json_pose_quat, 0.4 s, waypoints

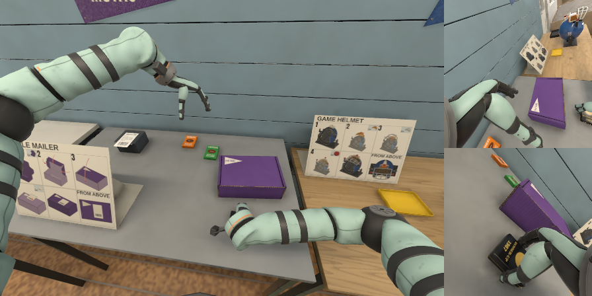R 403 1 15, 0 0 -100, 100 -6 0, 56, tips 13 5 105, 18 74 106, 3 74 105. L 569 169 350, -28 -21 -94, -77 63 9, 81, tips 13 10 103, 18 -88 105, 3 -89 106. Base. Head 9 35. Camera 145 15 598, 73 13 -67, 16 -99 -2
{"right": {"position": [0.403, 0.001, 0.015], "rotation": [0.000, 0.729, 0.685, -0.002], "gripper": 0.056, "thumb": [0.013, 0.005, 0.105], "index": [0.018, 0.074, 0.106], "middle": [0.003, 0.074, 0.105]}, "left": {"position": [0.569, 0.169, 0.350], "rotation": [0.176, 0.430, -0.885, 0.035], "gripper": 0.081, "thumb": [0.013, 0.010, 0.103], "index": [0.018, -0.088, 0.105], "middle": [0.003, -0.089, 0.106]}, "base": [0.000, 0.000, 0.000], "head": [0.158, 0.611]}

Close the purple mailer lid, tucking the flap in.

{"right": {"position": [0.404, 0.001, 0.019], "rotation": [0.000, 0.729, 0.685, -0.001], "gripper": 0.038, "thumb": [0.014, 0.027, 0.103], "index": [0.017, 0.062, 0.106], "middle": [0.003, 0.065, 0.104]}, "left": {"thumb": [0.012, 0.011, 0.103], "index": [0.018, -0.089, 0.104], "middle": [0.004, -0.089, 0.105]}}
